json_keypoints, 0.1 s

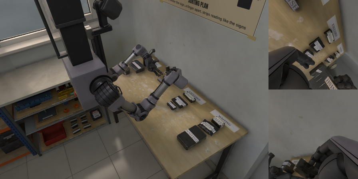R 565 -15 254, -21 92 -34, 97 16 -15, 23, tips 15 28 124, 22 66 125, 5 65 125, -12 43 56, -28 40 51. L 552 91 230, 0 -96 29, -4 29 96, 96, tips 15 10 123, 26 -102 126, 5 -104 125, -11 -40 66, -27 -37 60. Base. Camera -115 -904 1075, 30 69 -66, 88 -47 -9
{"right": {"points": [589.7, -124.8, 295.1, 543.8, -18.5, 257.0, 585.6, -11.5, 250.4], "thumb": [15.4, 27.6, 123.9], "index": [22.1, 65.6, 125.2], "middle": [5.0, 65.4, 124.6], "ring": [-11.8, 43.1, 55.7], "little": [-27.8, 40.4, 51.0]}, "left": {"points": [552.4, 205.5, 195.8, 549.9, 107.3, 285.8, 554.2, 73.8, 174.8], "thumb": [15.1, 10.4, 123.4], "index": [25.6, -102.2, 125.5], "middle": [5.0, -104.3, 125.1], "ring": [-11.3, -40.3, 65.6], "little": [-27.0, -37.5, 59.6]}, "base": [0.0, 0.0, 0.000]}

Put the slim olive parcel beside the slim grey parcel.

{"right": {"points": [587.5, -119.5, 295.5, 548.7, -10.4, 260.9, 576.3, -5.7, 256.4], "thumb": [16.7, 39.9, 120.8], "index": [21.2, 58.9, 123.6], "middle": [5.0, 58.9, 122.0], "ring": [-11.7, 43.2, 55.7], "little": [-27.6, 40.5, 51.1]}, "left": {"points": [551.0, 193.9, 192.7, 558.5, 99.0, 286.0, 549.5, 61.6, 176.5], "thumb": [15.2, 10.9, 123.7], "index": [25.4, -104.4, 125.3], "middle": [5.0, -104.5, 125.1], "ring": [-11.4, -40.3, 65.0], "little": [-27.0, -37.5, 59.7]}, "base": [0.0, 0.0, 0.001]}
